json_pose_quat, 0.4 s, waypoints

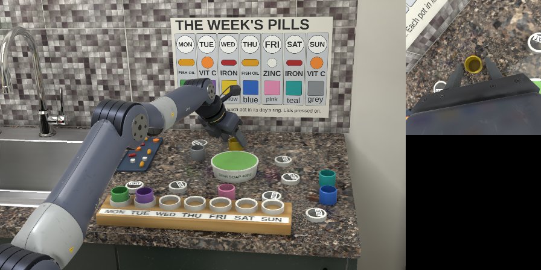R 812 -246 893, 52 -30 -80, -50 -86 0, 54. Base. Camera -657 -502 1535, 90 21 -39, 21 -98 -4
{"arm": {"position": [0.812, -0.246, 0.893], "rotation": [0.082, 0.915, -0.248, 0.309], "gripper": 0.054}, "base": [0.000, 0.000, 0.000]}

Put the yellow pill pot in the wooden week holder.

{"arm": {"position": [0.815, -0.248, 0.889], "rotation": [0.082, 0.914, -0.247, 0.310]}}
